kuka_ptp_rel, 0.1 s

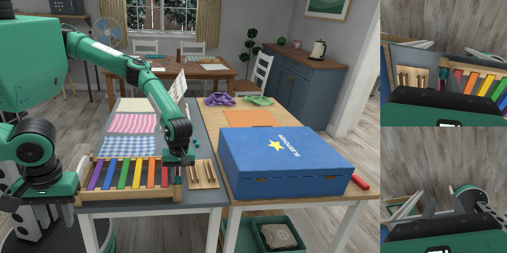R joints 92 73 -100 108 -93 82 -74, 520 -442 238, 0 -1 -100, -95 -32 1, 40. L joints 77 -7 -99 42 -94 76 -22, 702 -79 104, -1 1 -100, -95 -31 0, 22. Torso joints 723. Base. Camera 872 -750 688, -17 87 -47, 98 21 4

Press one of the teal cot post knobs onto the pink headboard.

L: PTP_REL {A1 -0.05, A2 -0.01, A3 -0.01, A4 -0.07, A5 -0.01, A6 -0.04, A7 -0.05}
L: GRIP(0.0)
